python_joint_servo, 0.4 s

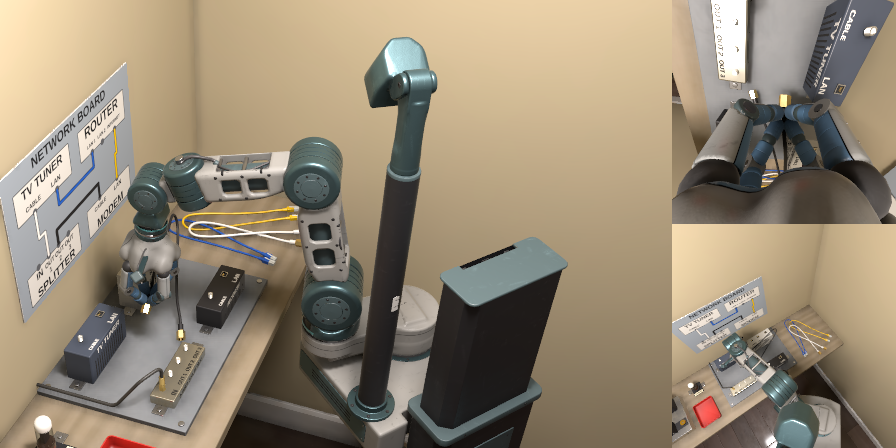R joints -80 27 3 108 6 64 40, 317 434 133, 9 4 -100, 99 12 9, 8, tips 0 -14 157, 14 0 158, 0 13 156, -13 0 157. Torso joints 551. Base. Camera -910 912 1312, 64 -47 -61, -55 -83 7
arm.servo_j([-1.395, 0.469, 0.059, 1.880, 0.107, 1.116, 0.705])
arm.gripper.move(0.008)
arm.move_thumb(0.000, -0.014, 0.157)
arm.move_index(0.014, 0.000, 0.158)
arm.move_middle(0.000, 0.013, 0.156)
arm.move_ring(-0.013, 0.000, 0.157)
torso.move(0.551)
base.move(0.000, 0.000, 0.000)

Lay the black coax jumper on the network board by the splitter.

arm.servo_j([-1.220, 0.654, 0.129, 1.999, -0.428, 0.987, 1.021])
arm.gripper.move(0.000)
arm.move_thumb(0.000, -0.014, 0.158)
arm.move_index(0.010, 0.000, 0.156)
arm.move_middle(0.000, -0.002, 0.148)
arm.move_ring(0.001, 0.000, 0.149)
